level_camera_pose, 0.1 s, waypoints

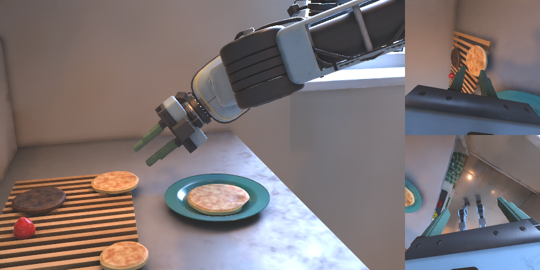R 283 178 1062, 0 100 0, 60 0 80, 110. L -122 319 846, -78 59 -19, 58 81 13, 32. Base. Camera 1204, 0 31 95, 100 1 0
R571544516500600500560500580110 L470580461422559481558581513032 B500500500

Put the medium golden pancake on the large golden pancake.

L469587461421559483558581512032
